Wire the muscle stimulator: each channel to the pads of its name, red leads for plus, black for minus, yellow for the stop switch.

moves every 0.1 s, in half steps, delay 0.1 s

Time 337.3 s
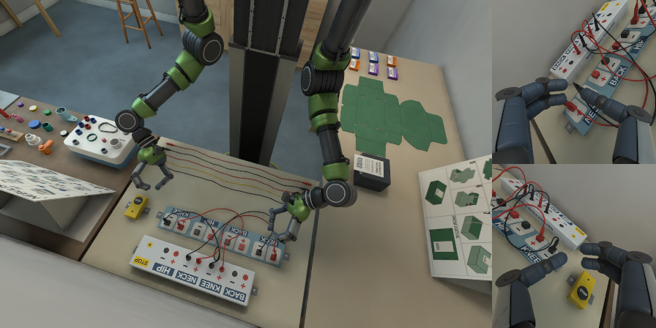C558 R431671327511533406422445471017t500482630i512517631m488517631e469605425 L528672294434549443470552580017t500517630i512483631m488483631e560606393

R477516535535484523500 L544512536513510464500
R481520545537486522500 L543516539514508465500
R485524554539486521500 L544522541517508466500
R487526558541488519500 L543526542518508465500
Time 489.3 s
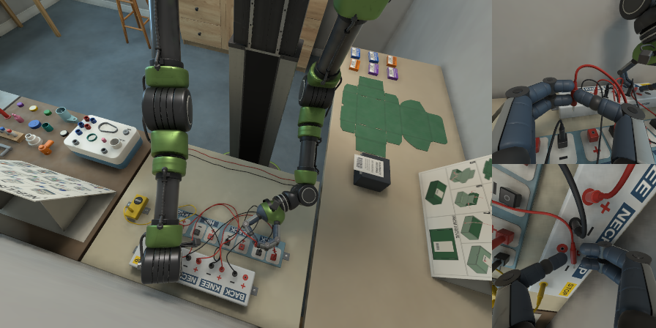C558 R454688277496599489528491404017t500482629i512516631m488517631e458599347 L515670284454498411411506546000t500508626i512492630m488491630e563625399

hold
R499510503
R499518503
R500518504500502500500t500502499i500498499m500498499
R500508507500504500500t500502500i500499500m500498500
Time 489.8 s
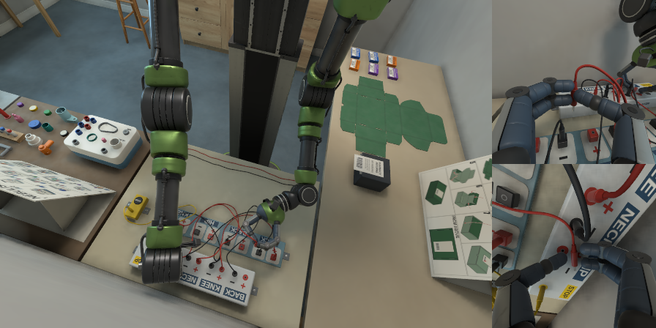C558 R454690278496599489528491404017t500482629i512516631m488517631e458598346 L515670284454498411411506546000t500508626i512492630m488491630e563625399

R500502512500508500500t500502499i500498499m500498499
R500500519500512500500t500505498i500496498m500496498
R500500523502518499500t500499501i500500501m500500501
R500500523505526497500t500498502i500501501m500501501
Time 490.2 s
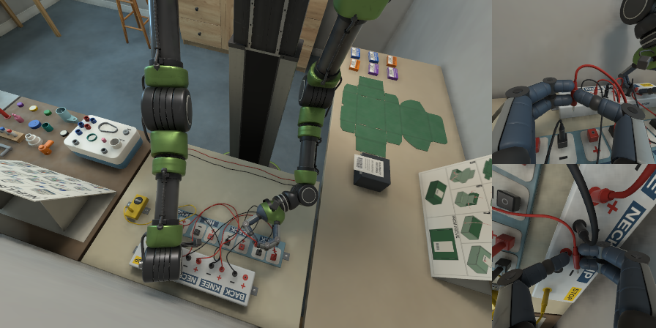C558 R454691279495599490524491403012t500486628i512514630m488514630e458598346 L515670284454498411411506546000t500508626i512492630m488491630e563625399

R501498521503532498500
R501500521502534499500t500497502
R504500521497532499500t500497502
R502502522493530500500
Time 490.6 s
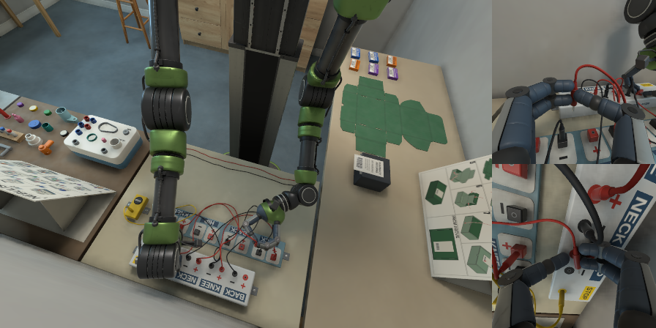C558 R454691282495600492507493401012t500485628i512515631m488515631e457601349 L515670284454498411411506546000t500508626i512492630m488491630e563625399

R504504521485528502500
R503508520480526506500t500497503
R504508518475522506500t500496503
R503508517474516507500
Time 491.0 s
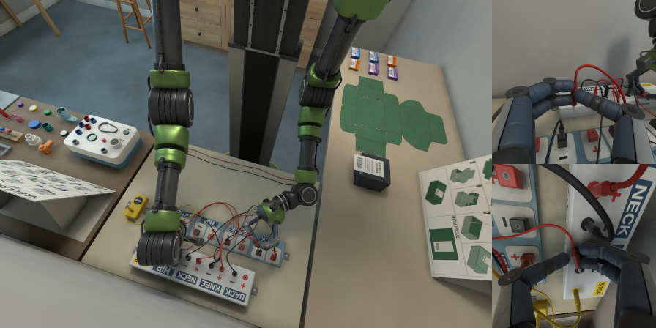C558 R455691285492599487490486401012t500486628i512515631m488515631e456608358 L515670284454498411411506546000t500508626i512492630m488491630e563625399

R502506515474510507500t500498501
R503504512475504506500t500505499i500496500m500496500
R501502509483502503500t500507499m500495500
R500500504t500507498m500495500
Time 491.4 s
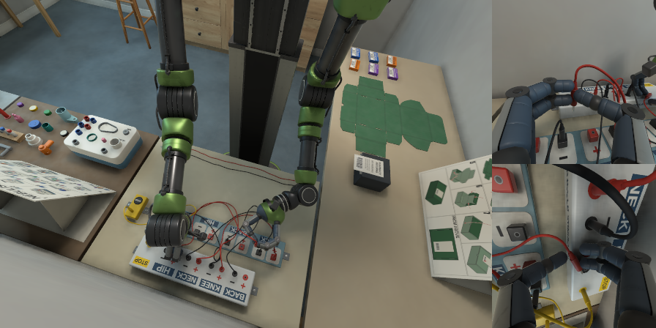C558 R455692287486595472484470406013t500484631i512515630m488514631e457615369 L515670284454498411411506546000t500508626i512492630m488491630e563625399

R500500500t500507499i500495501m500495500
R499500498t500500499m500500499
R499500498i500495500
R500500500t500503498i500499500m500497499
